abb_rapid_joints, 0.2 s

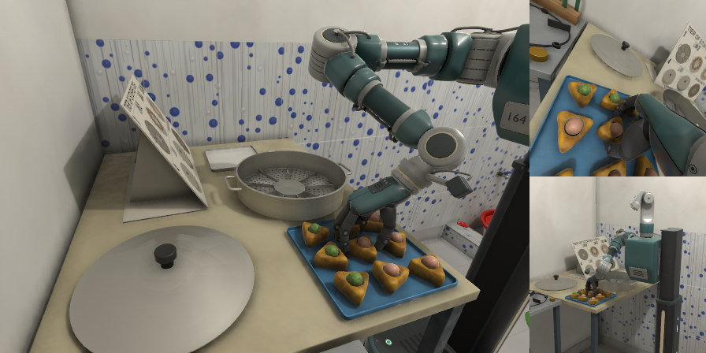R joints 92 24 -119 126 -138 91 -43, 436 -23 829, 6 5 -100, 91 -41 3, 46, tips 15 16 124, 24 78 125, 6 77 125, -10 41 65, -22 39 59. Torso joints 652. Base. Camera 787 320 1194, -34 -83 -45, -93 37 3
MoveAbsJ [91.8,24.0,-119.0,126.0,-137.6,91.2,-43.0], vmax, fine, tool0;
g_MoveTo 46.4;
Set_thumb [15.0,16.1,124.3];
Set_index [23.5,77.6,125.3];
Set_middle [6.1,77.3,125.1];
Set_ring [-9.6,40.6,65.1];
Set_little [-21.5,39.0,59.0];
Set_torso [651.7];
Set_base [0.0,0.0,0.0];

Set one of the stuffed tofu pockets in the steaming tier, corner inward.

MoveAbsJ [92.6,24.2,-118.4,126.5,-136.7,91.4,-43.3], vmax, fine, tool0;
g_MoveTo 30.1;
Set_thumb [15.0,20.5,123.5];
Set_index [23.6,74.6,124.8];
Set_middle [6.1,74.1,124.4];
Set_ring [-9.6,40.6,62.2];
Set_little [-20.5,39.0,56.6];
Set_base [0.0,0.2,0.0];
